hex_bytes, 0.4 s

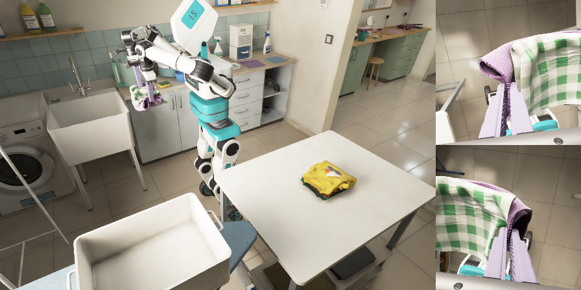R -463 544 1402, 8 98 -15, -46 17 87, 6. L -359 545 1213, -8 98 15, -47 -18 87, 7. Base. Camera 952, -1 57 82, 100 3 0

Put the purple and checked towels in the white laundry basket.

800800800800800800F45800800800800800800F4D8D28007FA
